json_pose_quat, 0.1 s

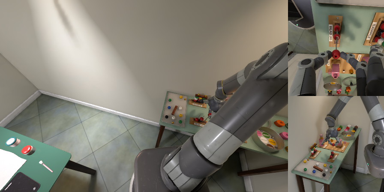R 396 -379 149, -5 -13 -99, 92 -39 0, 21, tips 0 -24 176, 30 108 170, 0 21 178, -30 95 176. Base. Camera 16 149 894, 62 -6 -78, -10 -100 0
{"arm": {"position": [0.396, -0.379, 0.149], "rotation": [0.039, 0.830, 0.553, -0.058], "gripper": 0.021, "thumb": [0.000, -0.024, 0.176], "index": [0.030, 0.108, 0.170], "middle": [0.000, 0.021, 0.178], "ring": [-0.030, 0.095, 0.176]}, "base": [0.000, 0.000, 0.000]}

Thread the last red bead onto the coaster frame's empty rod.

{"arm": {"position": [0.397, -0.379, 0.142], "rotation": [0.039, 0.830, 0.554, -0.058], "gripper": 0.007, "thumb": [0.000, -0.014, 0.173], "middle": [0.000, 0.007, 0.173]}}
